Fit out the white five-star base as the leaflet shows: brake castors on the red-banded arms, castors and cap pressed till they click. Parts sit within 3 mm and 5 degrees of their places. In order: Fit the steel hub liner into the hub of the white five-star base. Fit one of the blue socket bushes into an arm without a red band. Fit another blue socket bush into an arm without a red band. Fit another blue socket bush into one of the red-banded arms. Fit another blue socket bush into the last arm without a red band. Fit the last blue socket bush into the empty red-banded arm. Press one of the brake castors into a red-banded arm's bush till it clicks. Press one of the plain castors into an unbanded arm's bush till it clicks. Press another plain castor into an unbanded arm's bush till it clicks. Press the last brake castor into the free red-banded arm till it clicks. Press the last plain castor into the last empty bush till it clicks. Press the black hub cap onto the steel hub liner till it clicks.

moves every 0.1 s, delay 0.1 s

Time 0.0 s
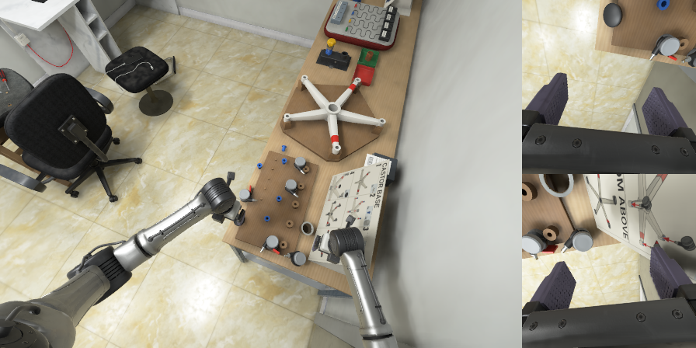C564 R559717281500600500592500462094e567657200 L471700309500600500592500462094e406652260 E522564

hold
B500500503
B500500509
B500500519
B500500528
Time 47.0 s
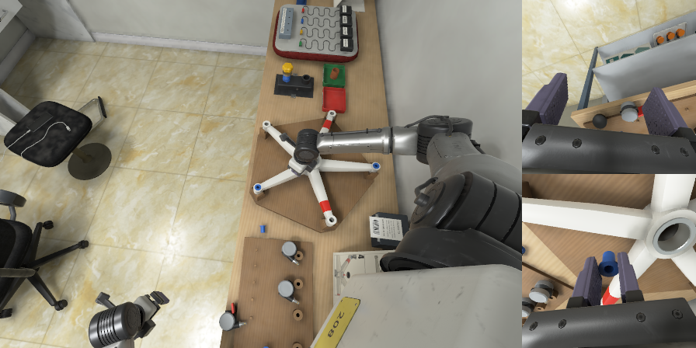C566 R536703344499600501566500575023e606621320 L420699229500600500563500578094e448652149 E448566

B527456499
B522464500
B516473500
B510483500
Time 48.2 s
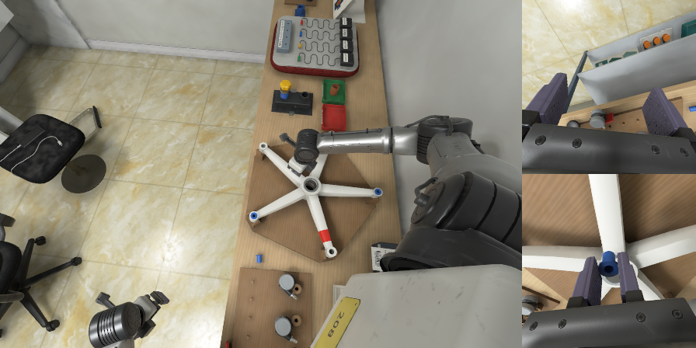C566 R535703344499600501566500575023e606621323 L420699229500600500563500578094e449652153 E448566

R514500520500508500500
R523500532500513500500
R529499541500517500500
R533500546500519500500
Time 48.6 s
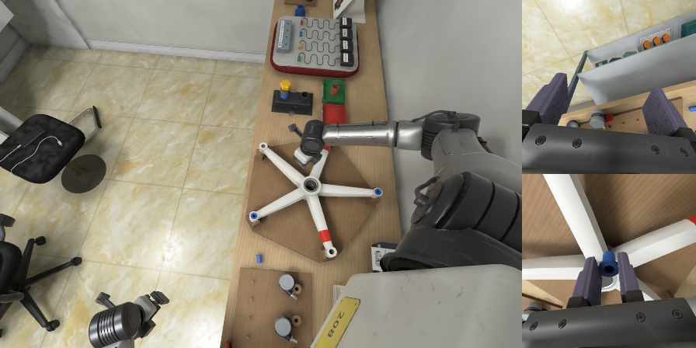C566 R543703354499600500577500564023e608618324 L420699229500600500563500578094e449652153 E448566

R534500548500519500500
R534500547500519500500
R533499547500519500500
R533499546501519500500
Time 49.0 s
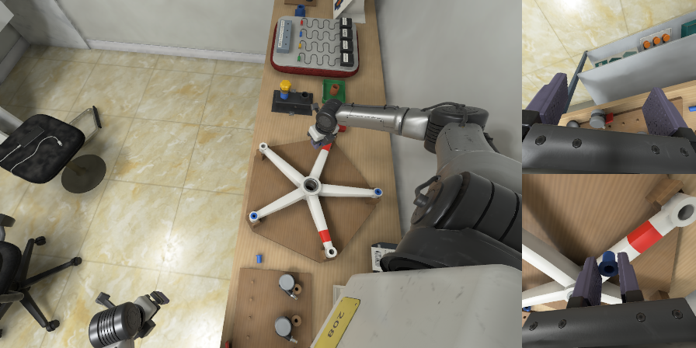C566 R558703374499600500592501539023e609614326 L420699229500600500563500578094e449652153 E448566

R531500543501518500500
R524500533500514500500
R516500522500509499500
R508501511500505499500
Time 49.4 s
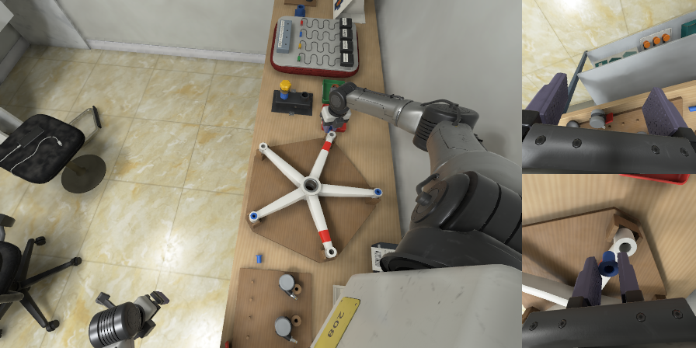C566 R570703391499600500599501516023e605616328 L420699229500600500563500578094e449652153 E448566

hold
hold
R500500500
hold
R504501497
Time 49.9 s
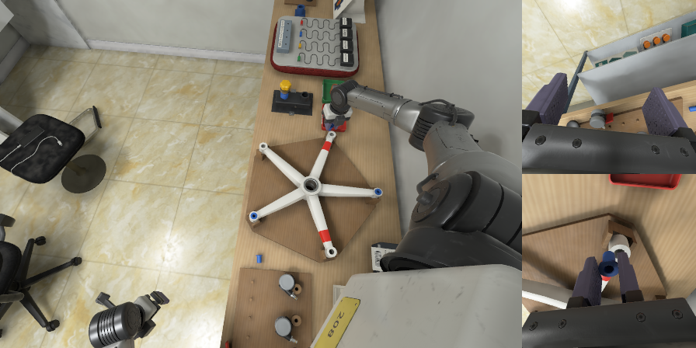C566 R572703393499600500599501513023e603616329 L420699229500600500563500578094e449652153 E448566

R507503494
R509504493
R508504493
R505505496
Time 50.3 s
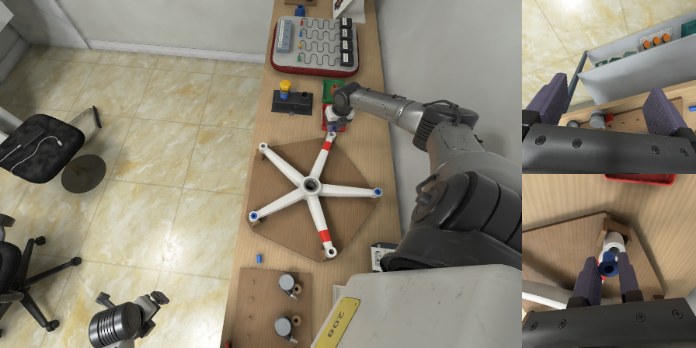C566 R574704391499600500599500513023e605616328 L420699229500600500563500578094e449652153 E448566

R502506499
R499506500
R499505500
R500505500
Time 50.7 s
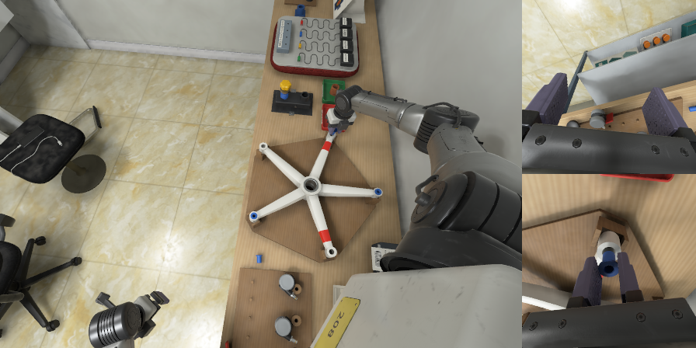C566 R575706390499600500599501513023e605617327 L420699229500600500563500578094e449652153 E448566

R500506500
R500508500
R500510500
R500512499
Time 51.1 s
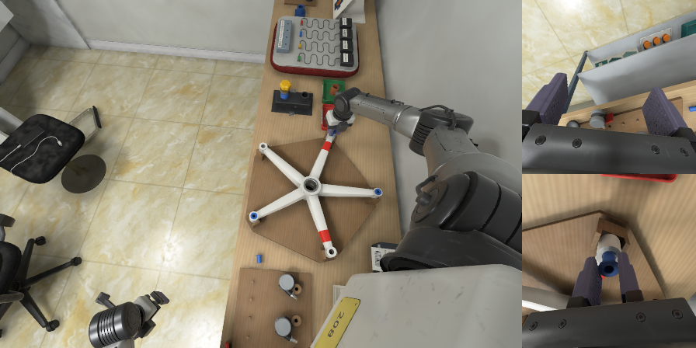C566 R575709390499600500599501513023e603619327 L420699229500600500563500578094e449652153 E448566

R499510499
R499506500
hold
hold
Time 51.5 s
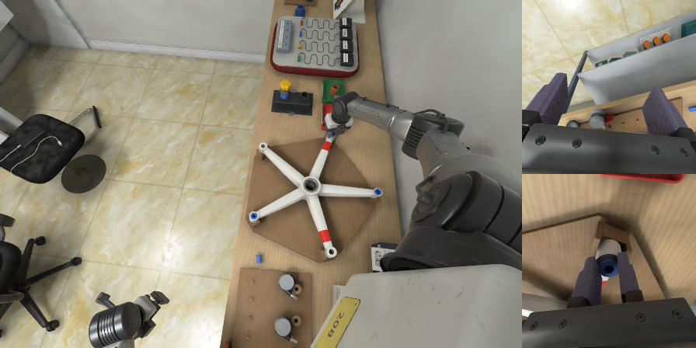C566 R575713390500600500599500513023e601622326 L420699229500600500563500578094e449652153 E448566

hold
R500500500500500500513
hold
hold
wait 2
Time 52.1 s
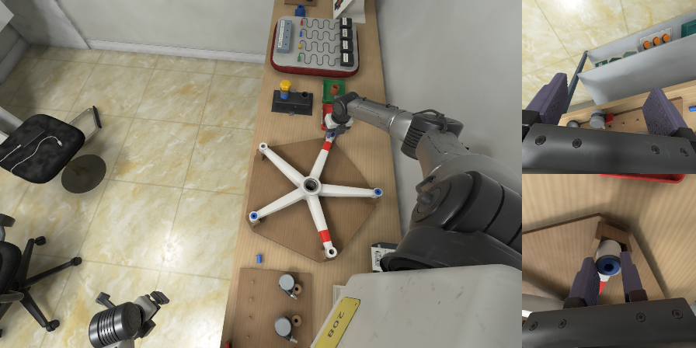C566 R575713390500600500599500513033e601622326 L420699229500600500563500578094e449652153 E448566

hold
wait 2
R499487498500500500506
R496477493
R485480477
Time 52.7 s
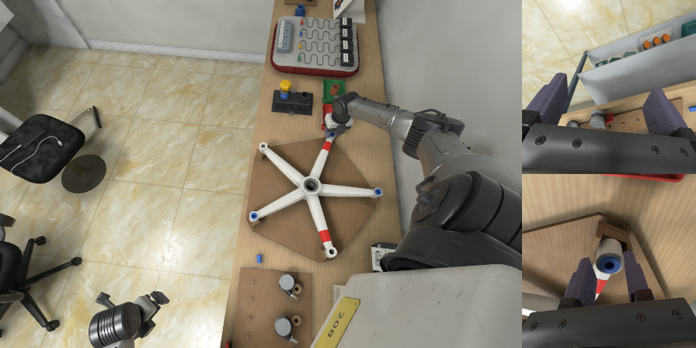C566 R575711389500600500599500513036e602620326 L419699229500600500563500578094e449652153 E448566

R472491457499501500500
R466498447498502500500
R466500446
R466500447499502500500
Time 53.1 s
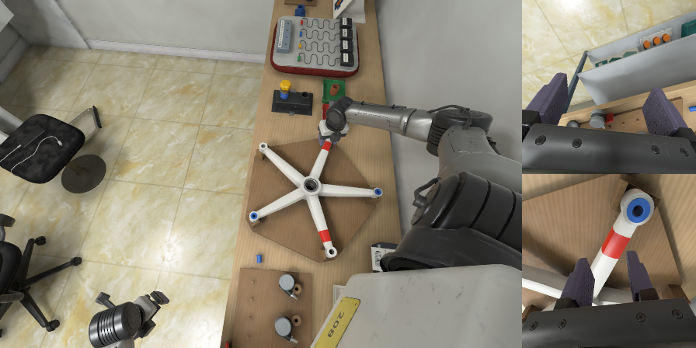C566 R565706374500600499599500512042e611615324 L420699229500600500563500578094e449652153 E448566

R465501446498502500500
R465501446
R465501447499501500500
R465501447498502500500
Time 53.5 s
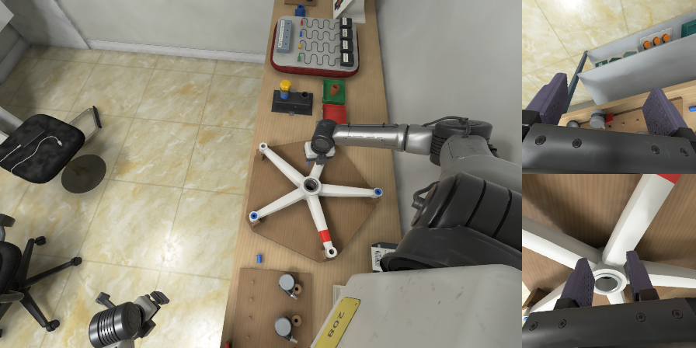C566 R549706350500600498600500510042e613619319 L420699229500600500563500578094e449652153 E448566

R465500447
R466500446499502500500
R466500446499502500500e483526483
R465501447498501500500
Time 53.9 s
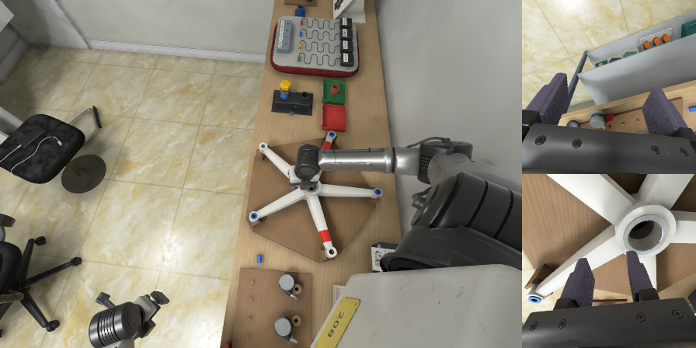C566 R534706327500600496600500507042e608630312 L420699229500600500563500578094e449652153 E448566

R465501448498501500500
R466504447499502500500
R466509447499502500500
R467517448498501500500
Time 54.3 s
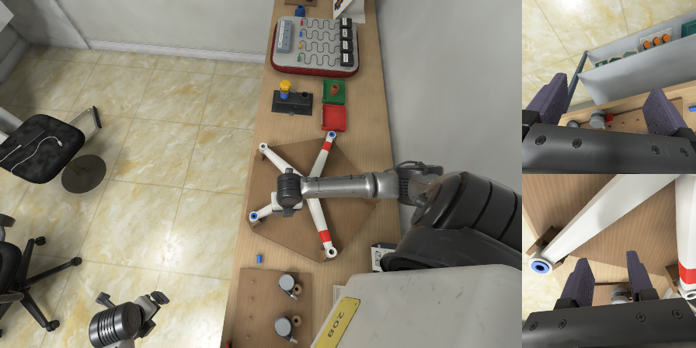C566 R518707304500600495600500504042e598643302 L420699229500600500563500578094e449652153 E448566

R468524451498501500500
R471531455499502500500
R475534460499502500500e471517472
R481529470
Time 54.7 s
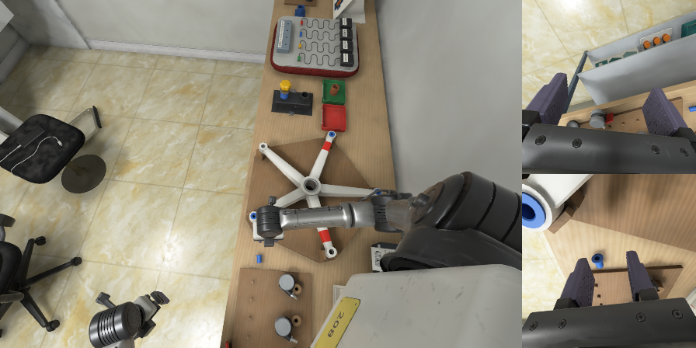C566 R504717282501600492600500502042e584654288 L420699229500600500563500578094e449652153 E448566

R487521481
R494511490
R499504497
hold
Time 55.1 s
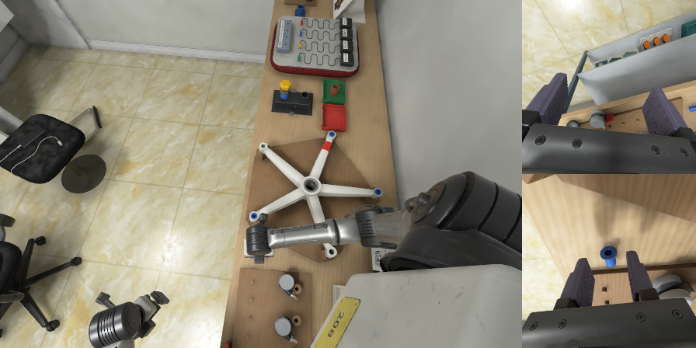C566 R498727273501600492600499501042e576658281 L420699229500600500563500578094e449652153 E448566

hold
hold
hold
R500510502499501500500
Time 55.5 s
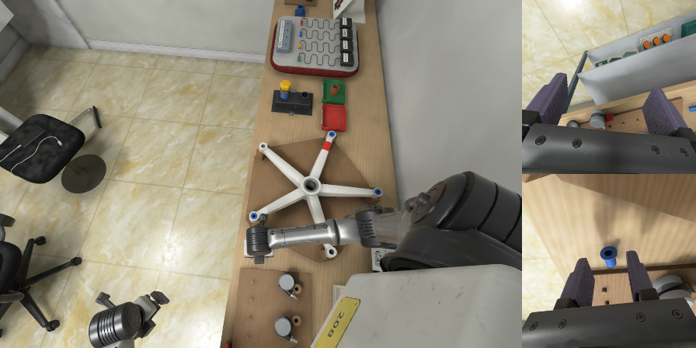C566 R498727273500600492600500501042e576658281 L420699229500600500563500578094e449652153 E448566

R500520503
R499522503
R499519502499500501460
R500512501499500501460
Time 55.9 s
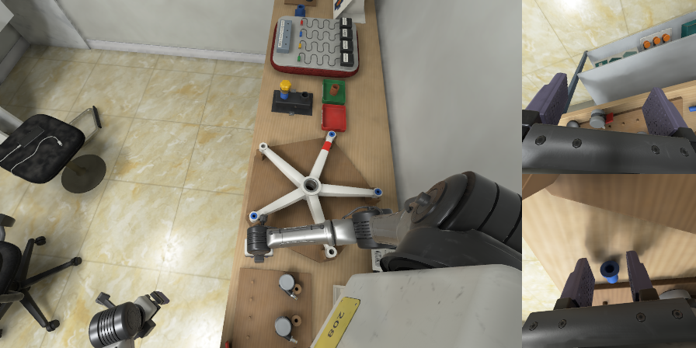C566 R498735274500600491600500500042e574658280 L420699229500600500563500578094e449652153 E448566

R501505501500500500460
hold
R500500500500500500466
hold
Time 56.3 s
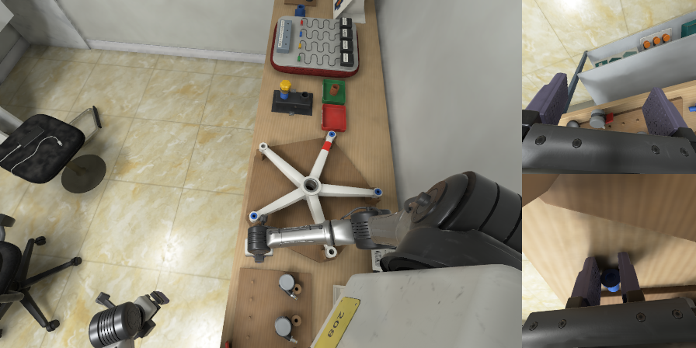C566 R498737274500600490600500500024e573658280 L420699229500600500563500578094e449652153 E448566

hold
hold
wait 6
R500488500
R500473502501501500500
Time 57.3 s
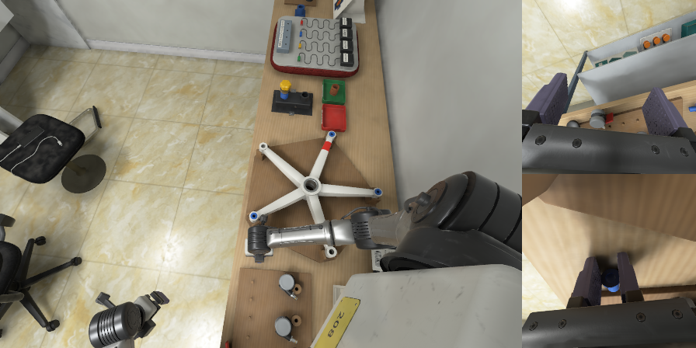C566 R498736274500600490600500500023e573658280 L420699229500600500563500578094e449652153 E448566

R500459508503502499500e510496511
R499449515505503498500
R499444523507505497500
R499445529509506497500
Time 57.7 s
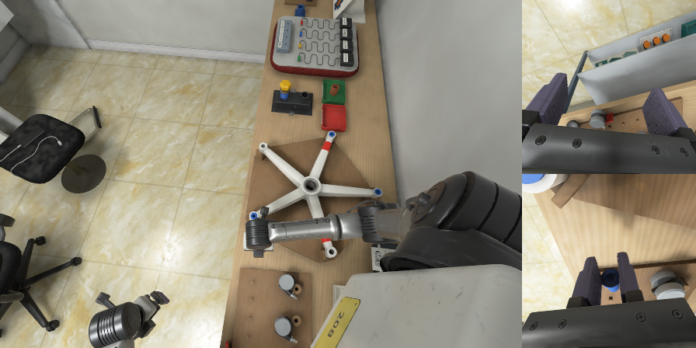C566 R498717279501600496600499496023e577657284 L420699229500600500563500578094e449652153 E448566

R498452538510506497500
R498460547511507497500
R498473556511507497500e492492528
R498486561511507497500e492490530
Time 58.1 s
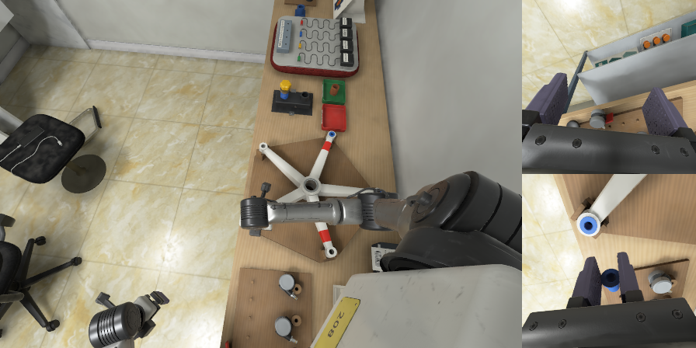C566 R498697300506599512599495485023e576654294 L420699229500600500563500578094e449652153 E448566

R498494564510507498500
R497498563510506499500
R497500563510505499500
R498500563511505499500
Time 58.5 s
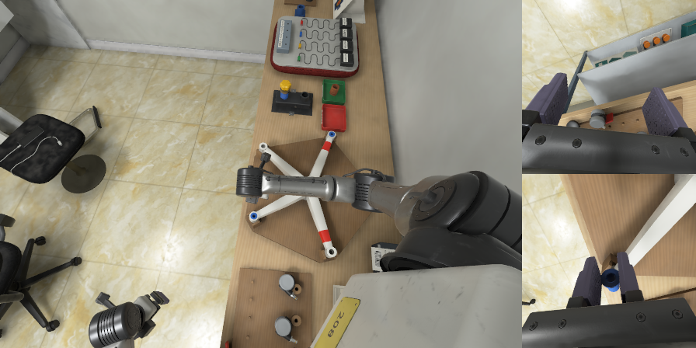C566 R497695324511596524597495476023e574650303 L420699229500600500563500578094e449652153 E448566

R498499563511506499500e489489522
R498499563510506499500e486488522
R498499562510506499500e484489520
R498499558509505499500
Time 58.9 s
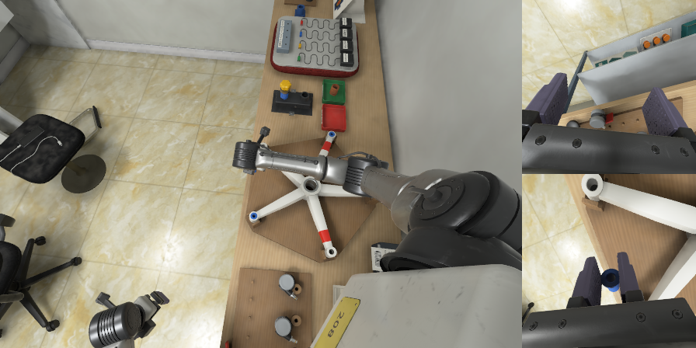C566 R496695352516591538594498467023e569646312 L420699229500600500563500578094e449652153 E448566

R499499546507504499500
R499499531505503499500
R499500515503501500500
hold
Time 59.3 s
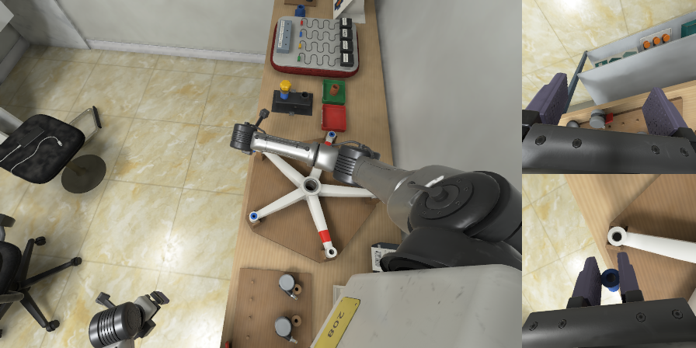C566 R496695370520587545592500461023e562642318 L420699229500600500563500578094e449652153 E448566

hold
hold
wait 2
R500501499
hold
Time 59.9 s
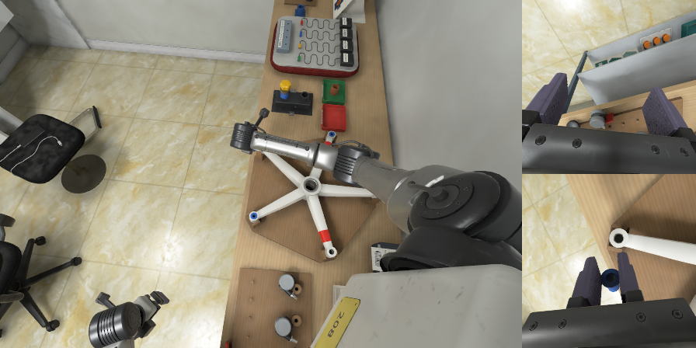C566 R496695370519587545592500461023e562642318 L420699229500600500563500578094e449652153 E448566

hold
hold
R502501502505500498500
R504502505511500495500
R506503507517500493500
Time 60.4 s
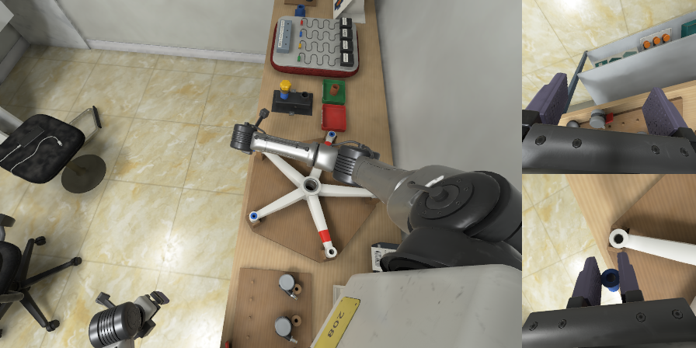C566 R496695370520585548592500461023e562642318 L420699229500600500563500578094e449652153 E448566

R508504510522500491500
R510507511525500489500
R509508510526499489500
R509509509525499489500e485503495
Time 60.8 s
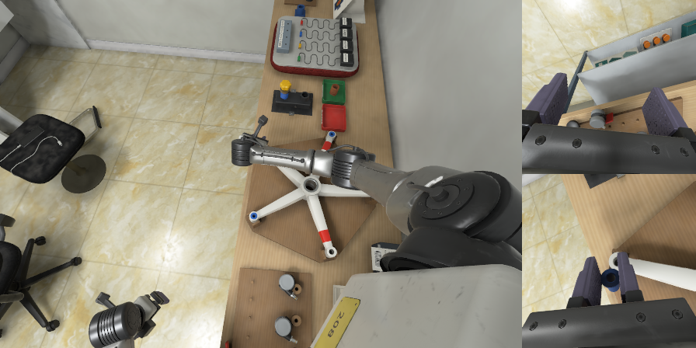C566 R500697374531563571592499461023e560644316 L420699229500600500563500578094e449652153 E448566

R509510509523500490500e481502495
R506508507518500492500
R503505504512500495500
R502503502506500498500
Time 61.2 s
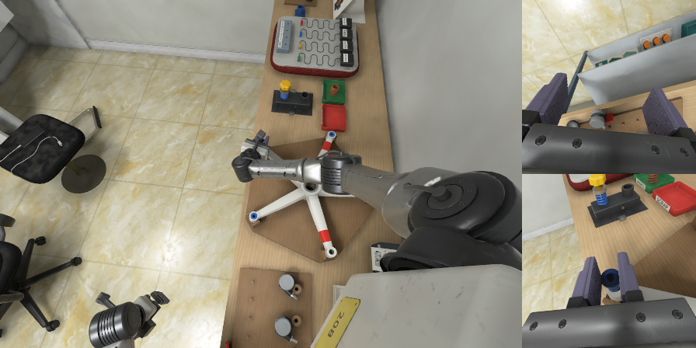C566 R503701378537531587592498461023e552645314 L420699229500600500563500578094e449652153 E448566

hold
hold
hold
R500502499
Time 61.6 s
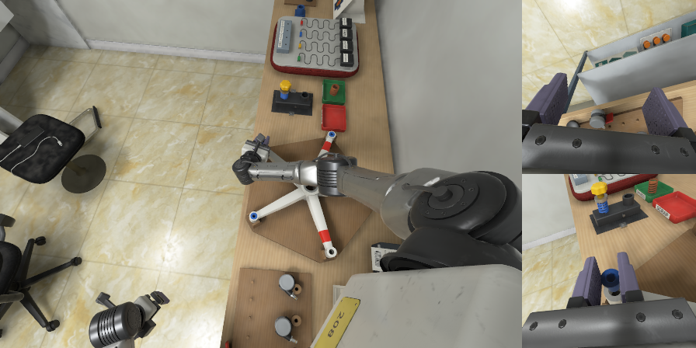C566 R504702379538525589592499461023e550646313 L420699229500600500563500578094e449652153 E448566

R500505499499500499500
R499506499
R499505500
R500505500
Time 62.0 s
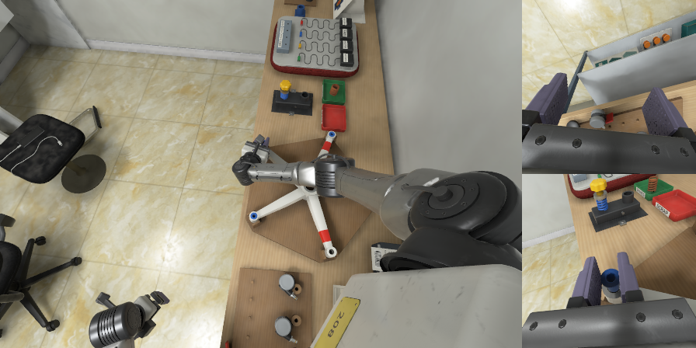C566 R504704378538526589592498461023e549646312 L420699229500600500563500578094e449652153 E448566

R500506500
R500509500
R500512499
R500509499
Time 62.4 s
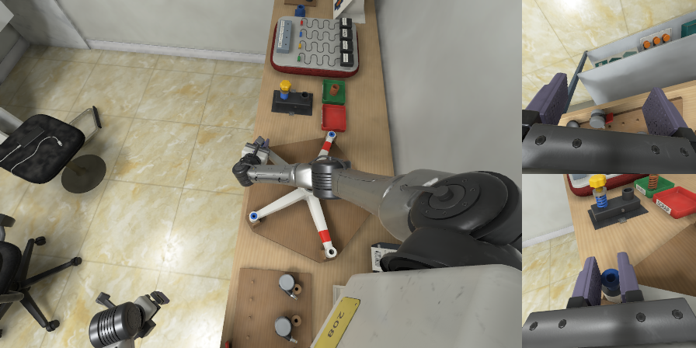C566 R504707379538526589592498461023e546646311 L420699229500600500563500578094e449652153 E448566

hold
hold
hold
R500500500500500500513
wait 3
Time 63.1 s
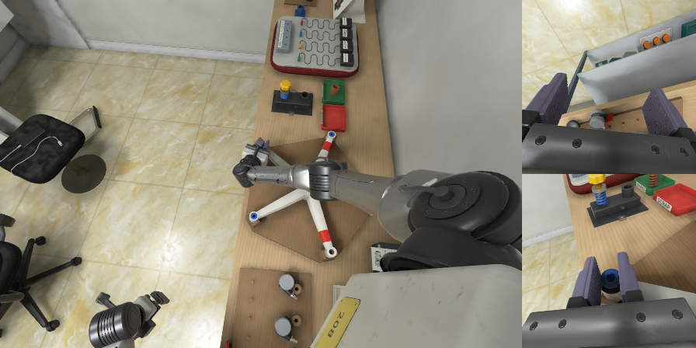C566 R504709379538526589592498461023e544646310 L420699229500600500563500578094e449652153 E448566

hold
hold
hold
hold
R497491494500500500506
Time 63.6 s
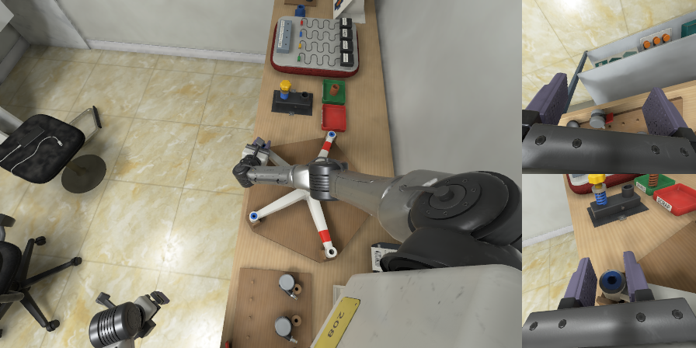C566 R504709378538526589592498461036e545646310 L420699229500600500563500578094e449652153 E448566

R494481486499499500500
R493473476496499500500
R495470466492498499500
R500480457483495498500e536501503
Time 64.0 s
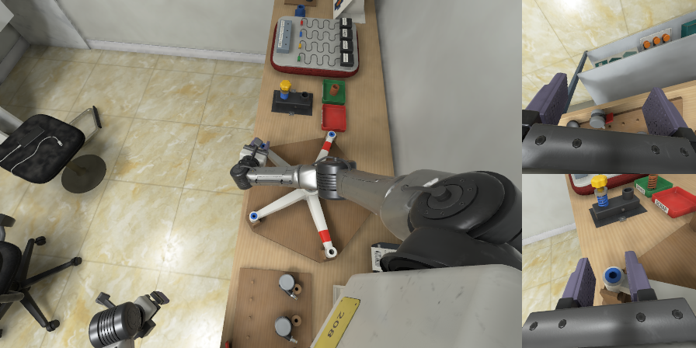C566 R501702372537528588593497462042e552647311 L420699229500600500563500578094e449652153 E448566

R507494451474493498500e538500501
R512501450470492497500e535500497
R512503453471492497500e529499495
R509504463477494498500e520499496
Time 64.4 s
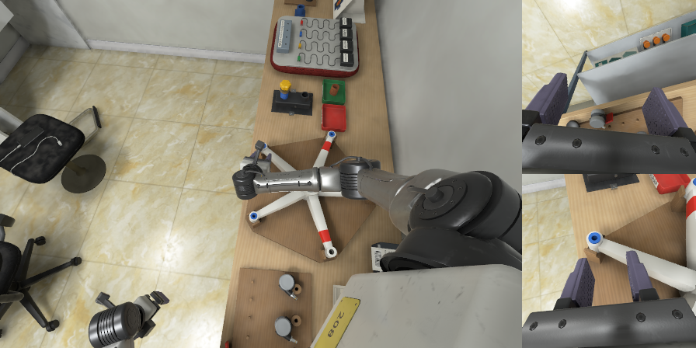C566 R503696352530556577595484475042e568647311 L420699229500600500563500578094e448652153 E448566

R506503474484496498500
R503502487492498499500
R501501496
hold
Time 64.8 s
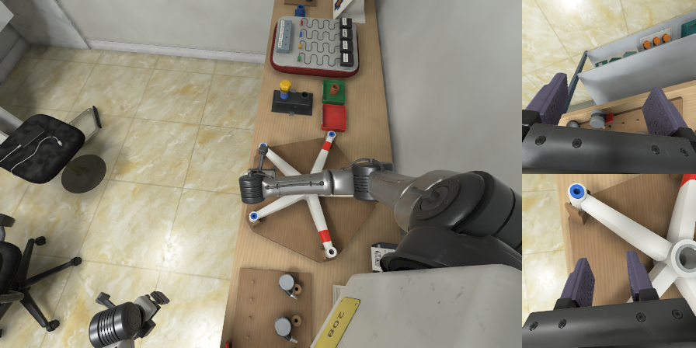C566 R506697340526573563596477487042e574647309 L420699229500600500563500578094e449652153 E448566

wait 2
B499501500
B497504500
B494510500
B490518500
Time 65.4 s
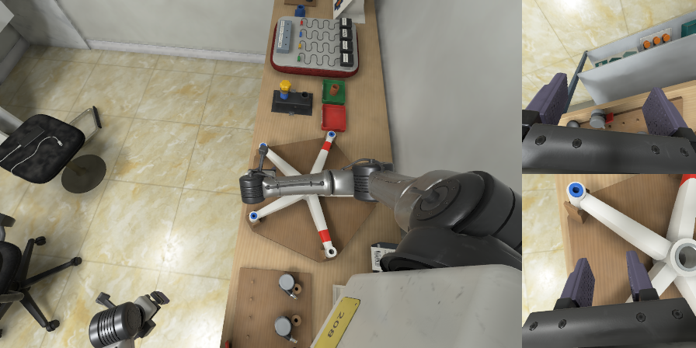C566 R506698340526573563596477487042e574647309 L420699229500600500563500578094e449652153 E448566

B485525500
B481531500
B477538501
B474544501
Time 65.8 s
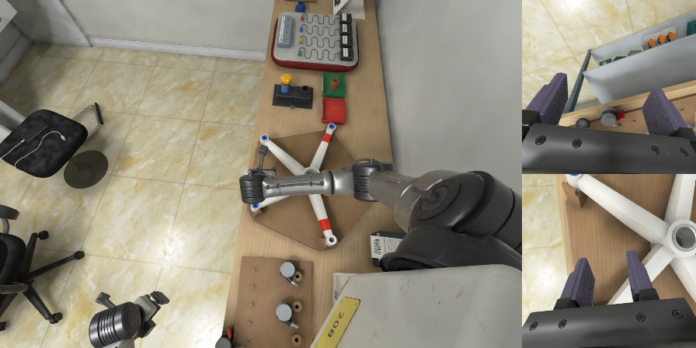C566 R506698340526573562596477487042e574647309 L420699229500600500563500578094e448652153 E448566

B471548500
B468551500
B467555501
B466558501
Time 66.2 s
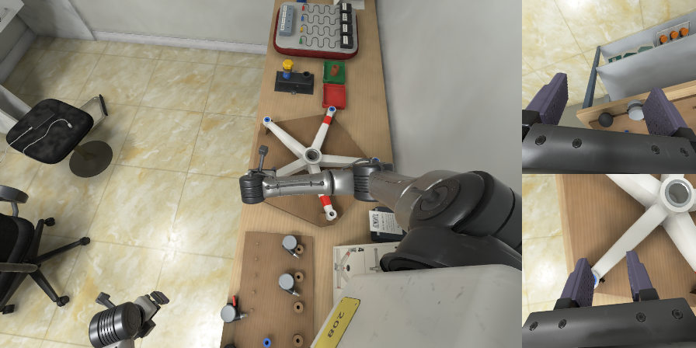C566 R506698340526573562596477487042e574647309 L420699229500600500563500578094e449652153 E448566

B464559500
B464560500
B465559501
B465558501
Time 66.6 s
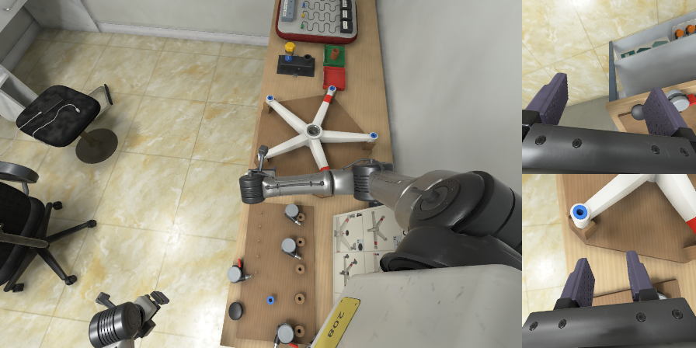C566 R506698340527573562596477487042e574647309 L420699229500600500563500578094e448652153 E448566

B466556500
B468553500
B471550501
B474545501
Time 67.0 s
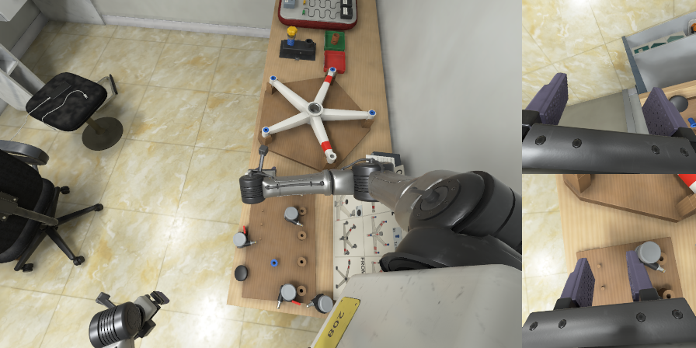C566 R506698340526574562596477487042e574647309 L420699229500600500563500578094e449652153 E448566

B476539500
B480533500
B484527500
B488520500
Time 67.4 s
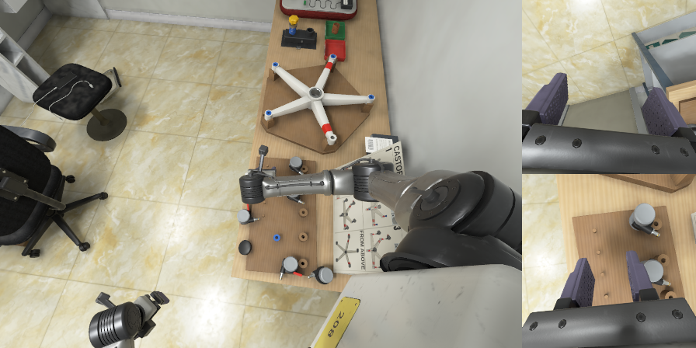C566 R506698340527573562596477487042e574647309 L420699229500600500563500578094e448652153 E448566

B492513500
B496506500
hold
hold
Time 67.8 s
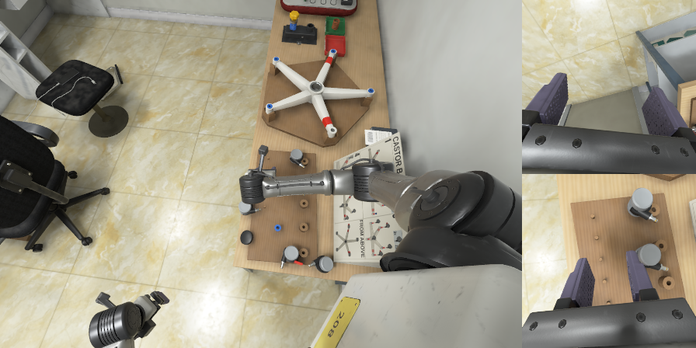C566 R506698340526573562596477487042e574647309 L420699229500600500563500578094e449652153 E448566

hold
hold
R503501487495498500500
R507501472490495501500
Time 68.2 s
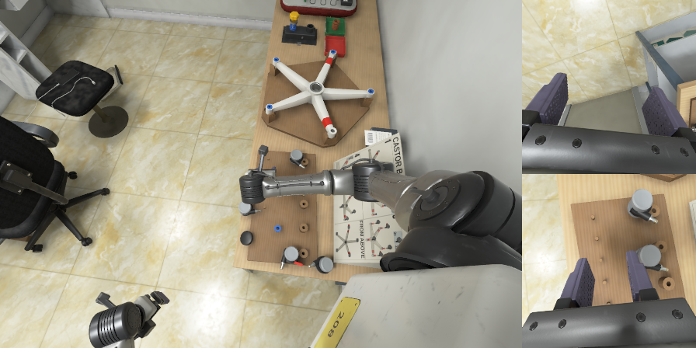C566 R506698340526573563596477487042e574647309 L420699229500600500563500578094e449652153 E448566

R511503456484492502500
R514506444478489503500
R514514439475487503500e527498489
R514523441474486504500e525497490
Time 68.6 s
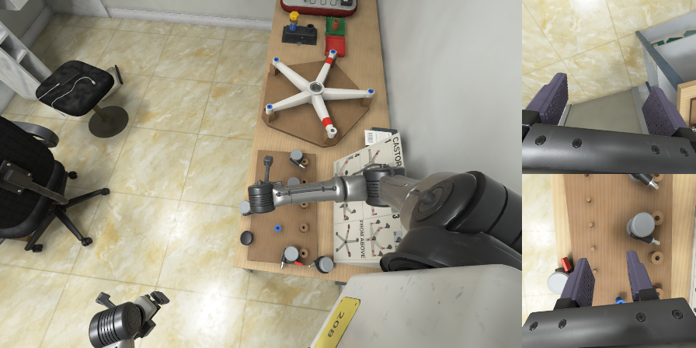C566 R510699322518587546598479503042e583647305 L420699229500600500563500578094e449652153 E448566

R511534448473485505500e521497491
R509542457474486506500e515498492
R506538470481489505500e508499495
R503528483487493504500
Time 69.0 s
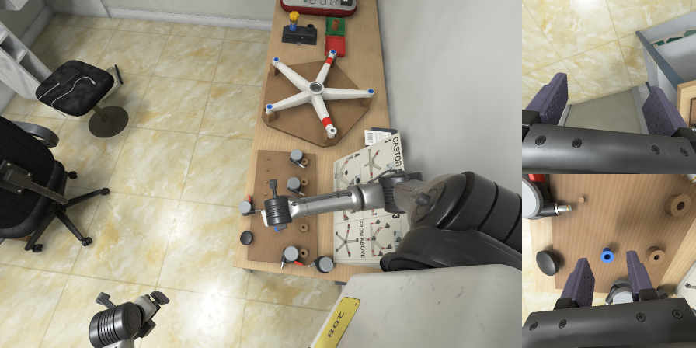C566 R515713299504599512595492530042e592646301 L420699229500600500563500578094e449652153 E448566

R501515493493496502500
R501505498
hold
hold
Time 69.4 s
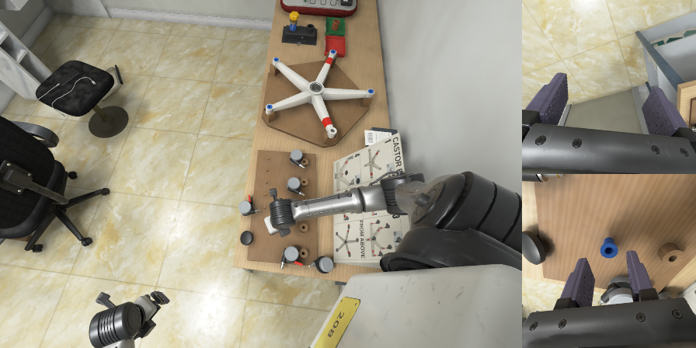C566 R516721295500600500593500538042e592646300 L420699229500600500563500578094e449652153 E448566

hold
hold
R500500501
hold
R500500501
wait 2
R500509501
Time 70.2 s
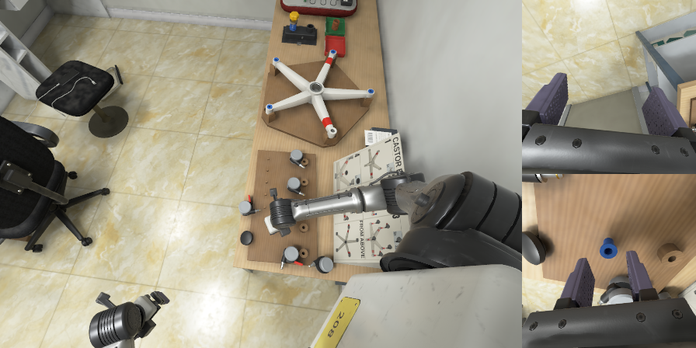C566 R516721295500600500593500538042e592646300 L420699229500600500563500578094e449652153 E448566

R500518501
R499520499
R500517499500500500460
R500511500500500500460
